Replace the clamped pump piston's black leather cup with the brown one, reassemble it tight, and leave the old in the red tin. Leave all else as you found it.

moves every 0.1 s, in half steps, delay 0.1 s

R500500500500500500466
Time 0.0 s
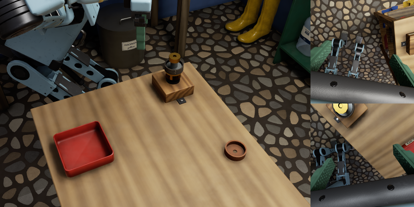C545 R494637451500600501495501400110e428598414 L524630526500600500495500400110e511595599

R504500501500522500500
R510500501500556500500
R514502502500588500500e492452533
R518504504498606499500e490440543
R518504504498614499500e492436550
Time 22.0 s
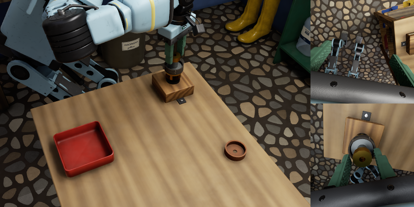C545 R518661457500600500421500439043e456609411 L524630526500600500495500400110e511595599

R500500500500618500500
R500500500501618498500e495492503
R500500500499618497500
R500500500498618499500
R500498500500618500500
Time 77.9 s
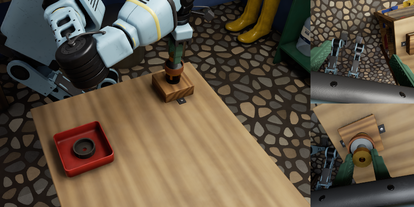C545 R517661457500600500524500403032e461626408 L524630526500600500495500400110e511595599

R500500500498614499500
R500500500499618497500
R500500500499618497500e500502500
R500500500498618499500
R500500500498618499500
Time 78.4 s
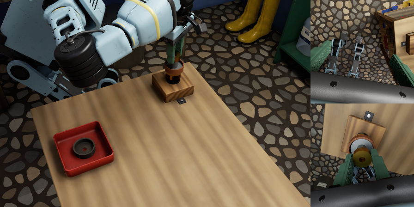C545 R517661457500600500428500430032e461625408 L524630526500600500495500400110e511595599

R500500500498618499500
R500500500498618499500
R500500500498618499500e500498500
R498500499498618499500
R498500499498618499500
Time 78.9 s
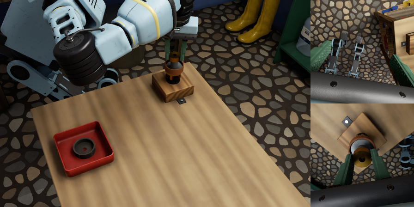C545 R518661457500600501405500531032e461624408 L524630526500600500495500400110e511595599

R498500499498618499500e500498500
R498500499498618499500
R498500499498618499500
R498500499498618499500
R498500499498618499500e500498500
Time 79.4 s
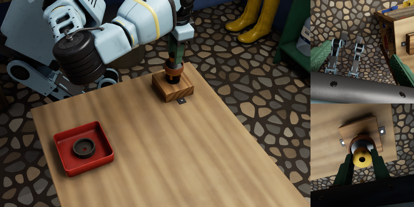C545 R518662457500600501473499596032e460623408 L524630526500600500495500400110e511595599

R498500499498618499500
R498500499498618499500
R497500501497618501500e502498501
R497500501497618501500
R497500501498618499500
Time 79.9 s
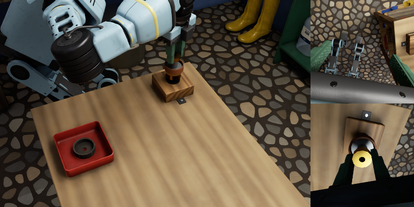C545 R518662457500600501580499560032e460622408 L524630526500600500495500400110e511595599

R497500501498618499500
R497500501499610502500
R499500502499570502500e502498501
R499500502500526500500
hold
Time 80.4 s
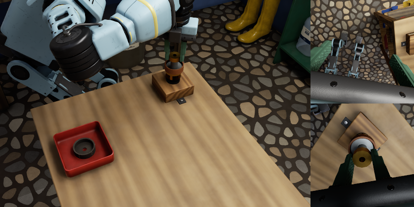C545 R518662457500600500598500480032e459621408 L524630526500600500495500400110e511595599

hold
R499500502500500500511
hold
hold
hold
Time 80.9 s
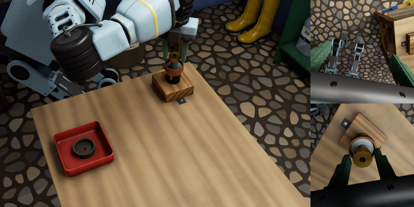C545 R517662457500600500597500478043e459621408 L524630526500600500495500400110e511595599

R500500500499490502500
R500500500499450502500
R500500500500408500500
R501500498500388500500e501508498
R501500498500384500500
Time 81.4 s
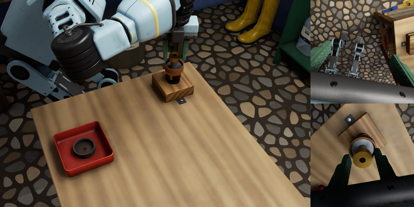C545 R518662457500600500599500513043e460621408 L524630526500600500495500400110e511595599

R500500500502382501500
R499500502502382501500e503510499
R500500500499382502500
R500500500500382500500
R500498500500382500500
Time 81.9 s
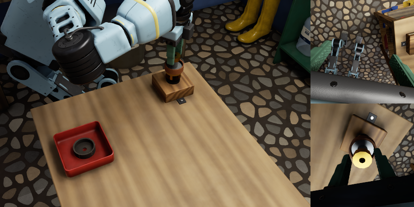C545 R518662457500600500525500597043e460623408 L524630526500600500495500400110e511595599

R500500500500382500500e501508498
R500500500500382500500
R500502500499382502500
R500500500499382502500
R500500500502382501500e501510498
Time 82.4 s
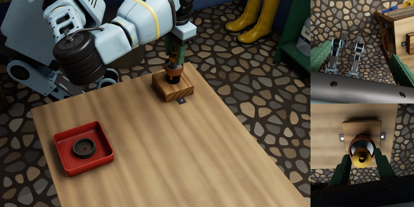C545 R517662457500600500425500567043e461623408 L524630526500600500495500400110e511595599

R500500500502382501500
R501500498499382502500
R500500500500382500500
R500500500502382501500e502504501
R500500500499382502500
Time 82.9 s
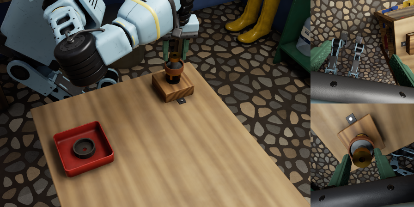C545 R517662457500600500403500475043e461624408 L524630526500600500495500400110e511595599

R500500500499382502500
R500500500500382500500e501510498
R500500500502382501500
R500502500499382502500
R500500500500390500500
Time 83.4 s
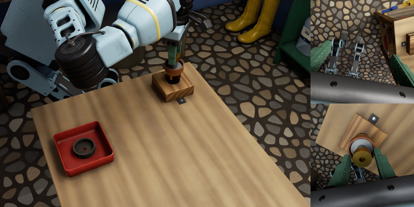C545 R517662457500600500488500401043e461626408 L524630526500600500495500400110e511595599

R500500500500430500500
hold
hold
hold
R500500500500500500460
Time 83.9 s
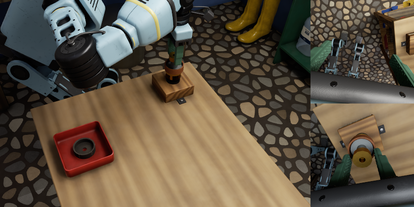C545 R518662457500600500530500405043e461626408 L524630526500600500495500400110e511595599

R500500500500500500460
R500500500500500500465
hold
R500500500500526500500
R500500500500572500500e504504501
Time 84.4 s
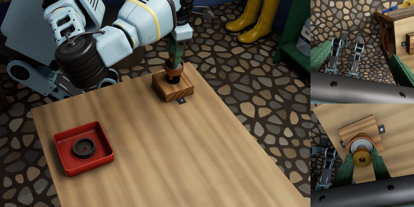C545 R518662457500600500523500403032e461625408 L524630526500600500495500400110e511595599

R500500500500606500500
R500500500500616500500
R500500500500618500500
R500500500498618499500e500498500
R500500500498618499500
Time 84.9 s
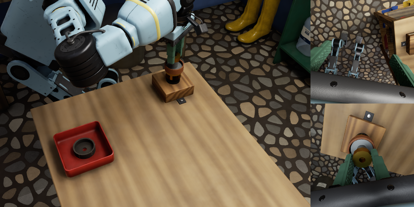C545 R518662457500600500428500430032e461625408 L524630526500600500495500400110e511595599

R500500500498618499500
R500500500499618497500e498498499
R500500500498618499500
R500500500498618499500
R500500500498618499500
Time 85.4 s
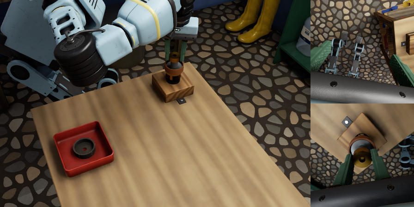C545 R518662457500600500405500532032e461624408 L524630526500600500495500400110e511595599

R498500499498618499500e500500500
R498500499498618499500
R498500499498618499500
R498500499498618499500
R498500499498618499500e503498503
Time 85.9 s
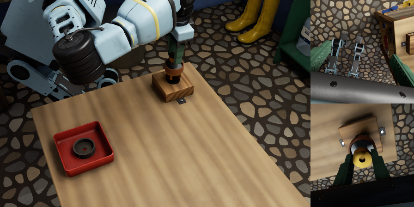C545 R518662457500600501484499599032e460623408 L524630526500600500495500400110e511595599

R498500499498618499500
R498500499498620499500
R498500499498620499500
R498500499497618501500e504500501
R498500499497616501500
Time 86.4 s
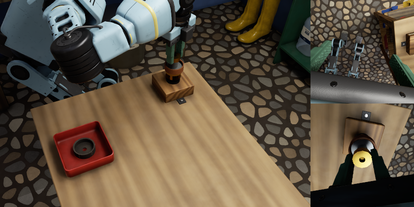C545 R518662457500600501580499559032e459622408 L524630526500600500495500400110e511595599

R498500499497618501500
R498500499497618501500
R498500499497592501500
R500500500497546501500
hold
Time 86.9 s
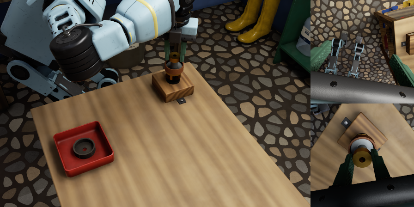C545 R518662457500600500598500479032e459620408 L524630526500600500495500400110e511595599

hold
hold
R498500499500500500511
hold
hold
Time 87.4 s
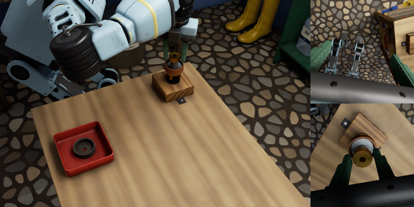C545 R517662457500600500598500478043e459621408 L524630526500600500495500400110e511595599

hold
R502500501499474502500e504506499
R502500501499428502500
R500500500500394500500
R500498500500384500500
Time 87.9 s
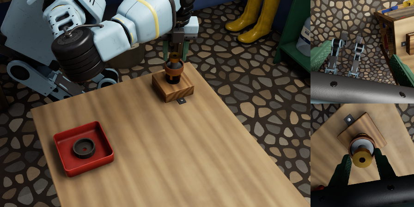C545 R518662457500600500597500523043e460621408 L524630526500600500495500400110e511595599

R498500499500382500500e503510499
R500500500499382502500
R500502500501382503500
R500500500502382501500
R500500500500382500500e501508498
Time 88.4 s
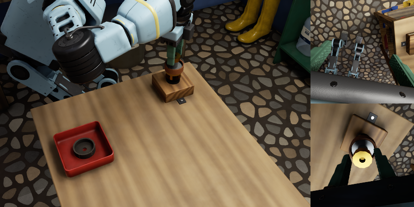C545 R517662457500600500524500597043e460622408 L524630526500600500495500400110e511595599

R500500500500382500500
R500500500500382500500
R500500500502382501500
R500500500499382502500e503508499
R500500500500384500500
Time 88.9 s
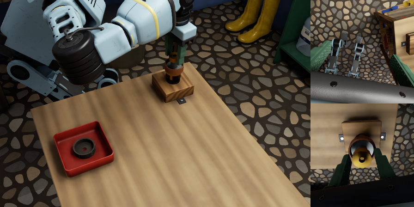C545 R517662457500600500425500566043e460624408 L524630526500600500495500400110e511595599

R500500500500382500500
R500500500502382501500
R500500500499382502500e503506499
R500500500499382502500
R500500500499382502500
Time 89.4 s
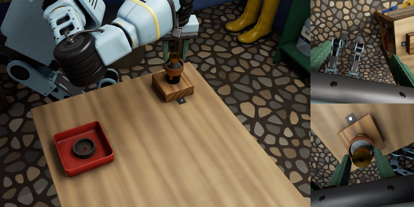C545 R517662457500600500407500464043e461625408 L524630526500600500495500400110e511595599

R500500500502382501500e502504501
R500500500502382501500
R500500500500382500500
R500500500500382500500e506508502
R500500500499382502500
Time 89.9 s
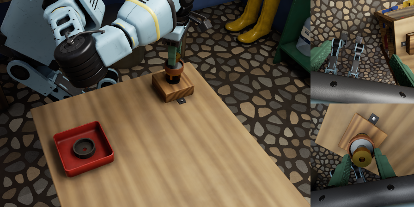C545 R517662457500600500489500401043e461626408 L524630526500600500495500400110e511595599

R501500498499408502500
R500500500500454500500
hold
R500500500
hold
R500500500500502500460
R500500500500500500460
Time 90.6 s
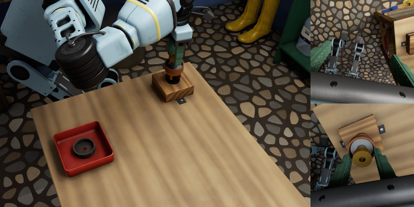C545 R517662457500600500530500405043e461626408 L524630526500600500495500400110e511595599

R500500500500500500460
R500500500500500500467
hold
hold
R500500500500526500500
R500500500500572500500
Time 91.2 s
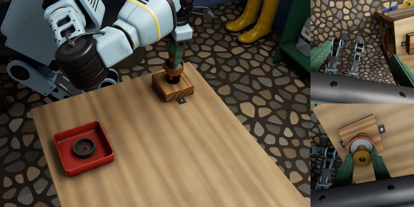C545 R517662457500600500528500404032e461626408 L524630526500600500495500400110e511595599

R500500500500606500500e500500500
R500500500500616500500
R500500500498618499500
R500500500498618499500
R500500500498618499500e502500501
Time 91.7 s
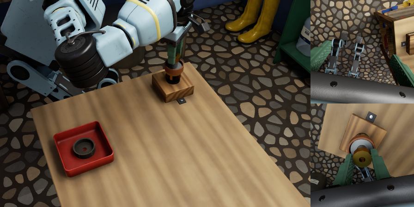C545 R517662457500600500436500423032e461625408 L524630526500600500495500400110e511595599

R500500500498618499500
R500500500498618499500
R500500500498618499500
R498500499498618499500e498498499
R498500499498618499500
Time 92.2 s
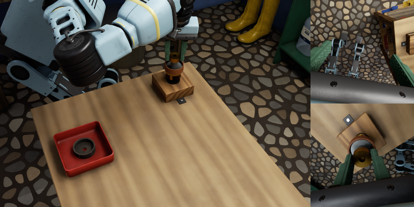C545 R518662457500600501402500521032e460624408 L524630526500600500495500400110e511595599

R498500499498618499500
R498500499498618499500e500500500
R498500499498618499500
R498500499497618501500
R498500499497618501500
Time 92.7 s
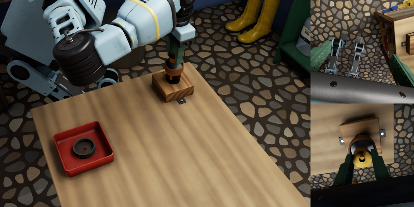C545 R518662457500600501463499593032e460624408 L524630526500600500495500400110e511595599

R498500499497618501500e502498501
R498500499497618501500
R498500499497618501500
R497500501497618501500
R497500501497618501500e502498501
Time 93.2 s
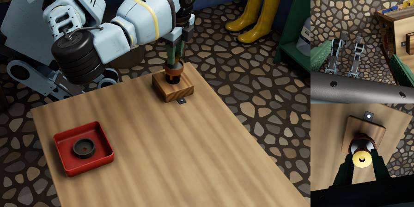C545 R518662457500600501573499568032e459622408 L524630526500600500495500400110e511595599

R497500501497618501500
R497500501497618501500
R497500501497592501500
R499500502499546502500
hold
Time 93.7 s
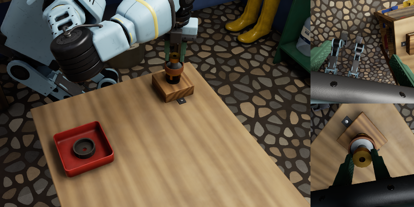C545 R518662457500600500599500484032e459621408 L524630526500600500495500400110e511595599

hold
hold
R499500502500500500511
hold
R500500500
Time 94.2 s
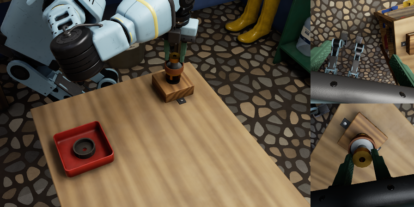C545 R518662457501600500598499478043e459621408 L524630526500600500495500400110e511595599

hold
R500500500499474502500
R500500500499428502500e504508499
R500500500500394500500
R501500498502384501500
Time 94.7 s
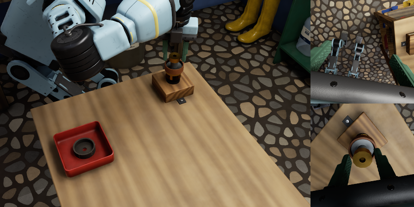C545 R518662457500600500600500502043e460621408 L524630526500600500495500400110e511595599

R500498500500382500500
R500500500500382500500e501508498
R500500500499382502500
R500500500499382502500
R500500500500382500500
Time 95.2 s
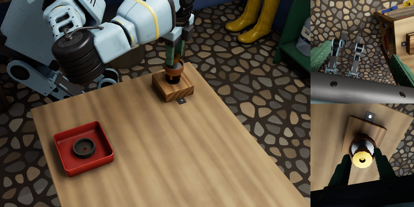C545 R518662457500600500535500594043e460622408 L524630526500600500495500400110e511595599

R500500500502382501500e501510498
R500500500502382501500
R500500500500382500500
R500500500500382500500
R500500500499382502500e504508499
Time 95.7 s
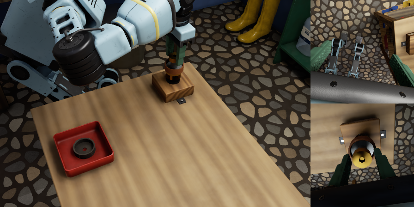C545 R518662457500600500433500574043e460623408 L524630526500600500495500400110e511595599

R500500500499382502500
R500500500502382501500
R500500500502382501500
R500500500500382500500e501508498
R500500500500382500500
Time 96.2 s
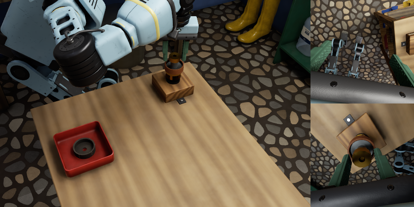C545 R517662457500600500403500475043e461625408 L524630526500600500495500400110e511595599

R500502500499382502500
R500500500499382502500
R500500500499382502500e503506499
R500500500502382501500
R500500500502382501500
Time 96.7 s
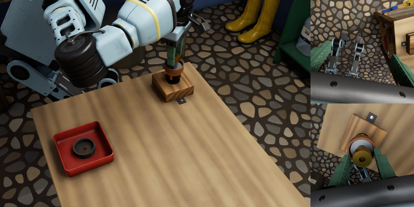C545 R517662457500600500478500402043e461626408 L524630526500600500495500400110e511595599

R500500500500408500500
R500500500500456500500
R500500500500488500500
hold
hold
